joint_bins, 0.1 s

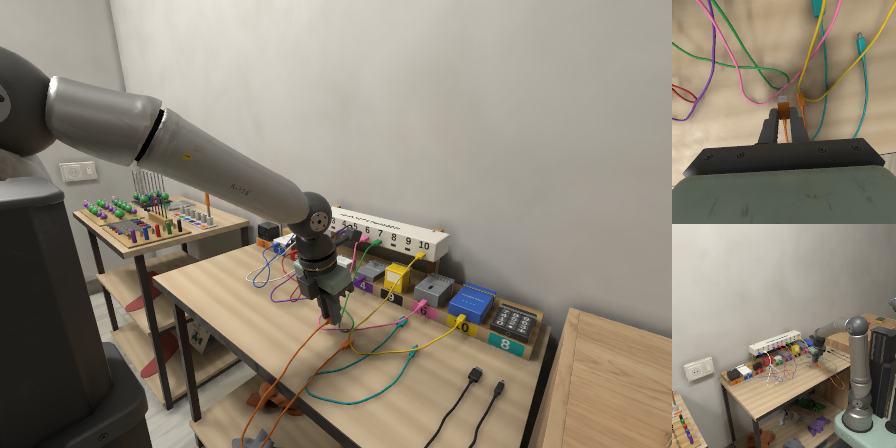R joints 66 2 -38 120 5 45 -12, -54 -419 64, -3 -24 -97, -100 9 1, 16. Torso joints 247. Base. Camera -393 -30 423, 62 -72 -31, -76 -65 2

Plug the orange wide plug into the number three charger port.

124 130 131 121 128 132 133 0 128 128 128 128
